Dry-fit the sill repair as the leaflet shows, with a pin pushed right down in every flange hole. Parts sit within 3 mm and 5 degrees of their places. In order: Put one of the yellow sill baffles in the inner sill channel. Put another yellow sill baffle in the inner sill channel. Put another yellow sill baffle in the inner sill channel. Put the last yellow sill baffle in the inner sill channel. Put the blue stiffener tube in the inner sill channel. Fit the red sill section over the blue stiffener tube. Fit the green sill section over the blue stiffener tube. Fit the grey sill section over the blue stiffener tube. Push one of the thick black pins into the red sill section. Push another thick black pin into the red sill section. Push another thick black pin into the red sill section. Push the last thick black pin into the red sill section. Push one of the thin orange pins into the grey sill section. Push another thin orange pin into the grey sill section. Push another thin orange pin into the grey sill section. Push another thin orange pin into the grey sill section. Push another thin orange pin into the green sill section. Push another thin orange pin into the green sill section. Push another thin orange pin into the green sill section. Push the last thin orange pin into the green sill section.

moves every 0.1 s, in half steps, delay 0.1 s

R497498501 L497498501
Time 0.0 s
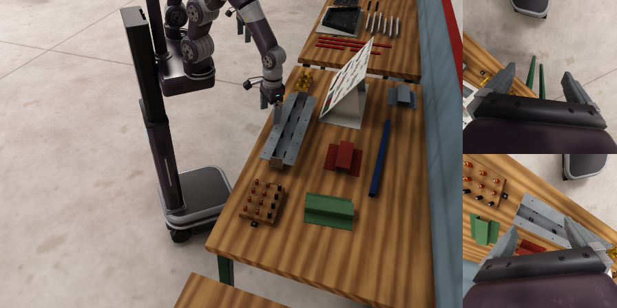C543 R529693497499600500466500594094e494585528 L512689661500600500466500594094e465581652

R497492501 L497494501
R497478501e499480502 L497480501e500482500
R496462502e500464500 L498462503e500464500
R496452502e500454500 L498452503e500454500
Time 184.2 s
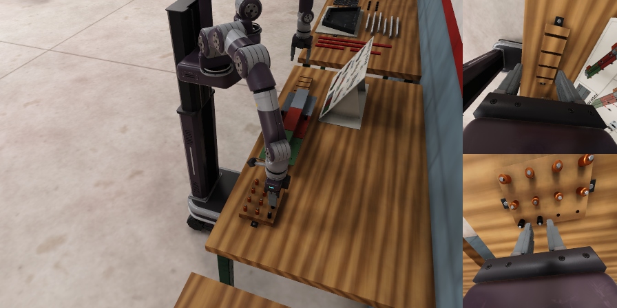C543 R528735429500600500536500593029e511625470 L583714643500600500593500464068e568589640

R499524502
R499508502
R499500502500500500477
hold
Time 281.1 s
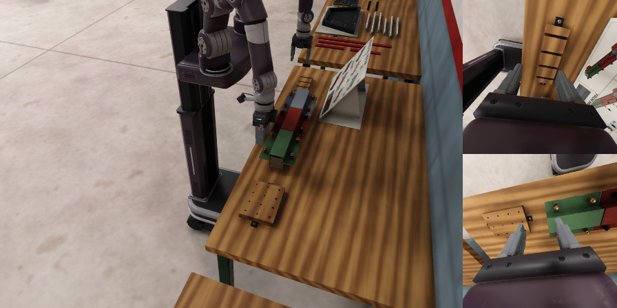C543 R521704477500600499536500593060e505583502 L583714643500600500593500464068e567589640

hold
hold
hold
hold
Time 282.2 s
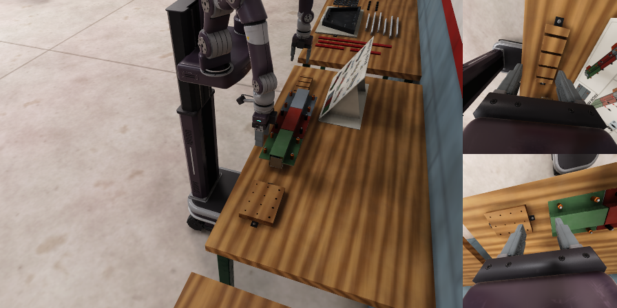C543 R521704475500600499536501593060e505584502 L583714643500600500593500464068e567589640

done
